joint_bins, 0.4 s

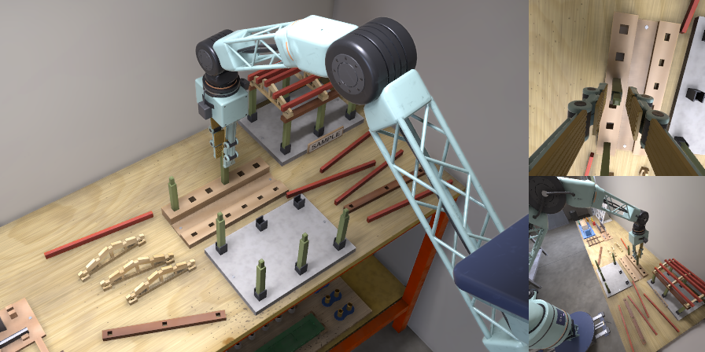R joints -6 45 79 0 56 -85, 931 86 129, -1 0 -100, -100 -1 1, 32. Torso joints 118. Base. Camera -61 730 1379, 52 -41 -75, -60 -80 3

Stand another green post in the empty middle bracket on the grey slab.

128 130 129 128 126 128 46 128 128 128 128
